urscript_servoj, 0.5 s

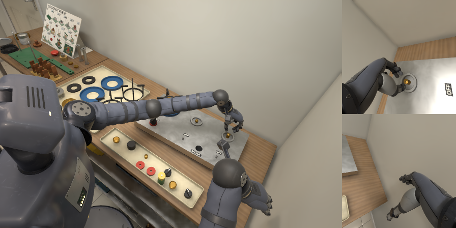R joints 85 18 -57 90 50 -103 55, 607 -59 273, 0 0 -100, 100 0 0, 96, tips 15 -12 123, 21 106 124, 4 106 125, -13 107 122, -28 104 102. L joints 65 32 -33 59 43 -74 7, 733 356 123, 0 0 -100, -100 0 0, 24, tips 15 -27 125, 23 -67 125, 6 -66 125, -10 -40 66, -21 -39 59. Torso joints 663. Base. Camera 323 -285 871, 10 70 -71, 99 -6 9
servoj([1.4888, 0.3224, -0.9936, 1.5703, 0.8656, -1.8046, 0.9558]) # right
rq_move(0) # right
set_thumb([0.015, -0.012, 0.123]) # right
set_index([0.021, 0.106, 0.124]) # right
set_middle([0.004, 0.106, 0.125]) # right
set_ring([-0.013, 0.107, 0.122]) # right
set_little([-0.028, 0.104, 0.102]) # right
servoj([1.1335, 0.5671, -0.5753, 1.0299, 0.7440, -1.2973, 0.1179]) # left
rq_move(192) # left
set_thumb([0.015, -0.027, 0.125]) # left
set_index([0.023, -0.067, 0.125]) # left
set_middle([0.006, -0.066, 0.125]) # left
set_ring([-0.010, -0.040, 0.066]) # left
set_little([-0.021, -0.039, 0.059]) # left
set_torso([0.663])
set_base([0.000, 0.000, 0.0000])

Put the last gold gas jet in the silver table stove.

servoj([1.1555, 0.5655, -0.5736, 1.0281, 0.7450, -1.3199, 0.1165]) # left
set_index([0.023, -0.066, 0.125]) # left
set_ring([-0.010, -0.040, 0.065]) # left
set_base([0.000, 0.000, 0.0002])
